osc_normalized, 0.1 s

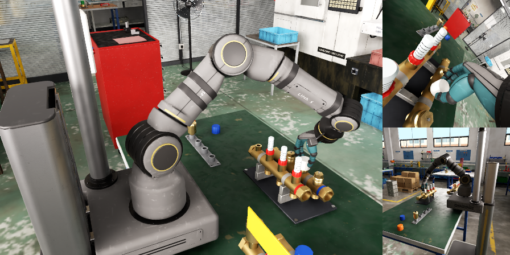R 502 3 104, 0 0 -100, 9 100 0, 27, tips 12 17 105, 21 57 106, 5 57 105. Base. Camera -75 -594 620, 32 83 -46, 93 -37 -4

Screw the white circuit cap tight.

[0.001, -0.004, 0.000, -0.002, 0.000, -0.339, 0.71, 0.001, 0.017, -0.009, -0.001, -0.009, -0.003, 0.000, -0.010, -0.006, 0.000, 0.000, 0.000]
